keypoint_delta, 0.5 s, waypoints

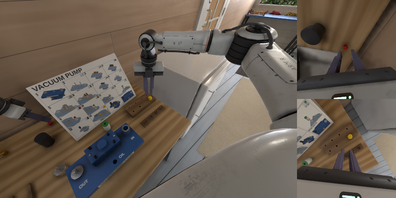R 1 394 436, 0 100 0, 100 0 2, 17. L -547 477 318, 9 94 33, -96 0 27, 35. Base. Camera 1312, 0 72 70, 100 0 0

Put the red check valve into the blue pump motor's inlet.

R500499500499501500499501500 L503530502 B500500500
